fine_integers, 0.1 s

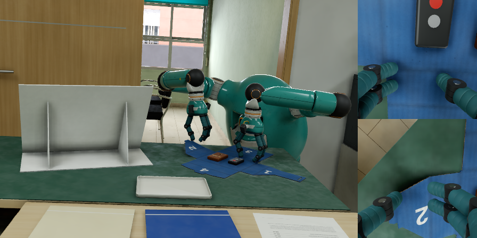R 549 9 47, 0 14 -99, -3 99 14, 29, tips 0 -27 147, 12 20 147, -12 20 147. L 518 223 19, 1 0 -100, 4 -100 0, 45, tips 0 31 146, 12 -31 147, -12 -31 147. Base. Camera 1769 898 447, -76 -62 -21, -64 77 6
54874,918,4742,500,-31306,-2272,2943,0,-2665,14654,1152,1987,14655,-1151,1987,14655,51783,22304,1854,-31365,-597,-125,4476,0,3108,14559,1151,-3072,14668,-1152,-3084,14660,0,0,0

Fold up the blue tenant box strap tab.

54876,2537,5933,510,-31449,-1043,1198,0,-1680,14452,1152,2029,14695,-1151,2029,14694,51765,22323,857,-31390,-578,-38,4635,0,3314,14575,1151,-2884,14696,-1151,-3061,14766,-1,5,1
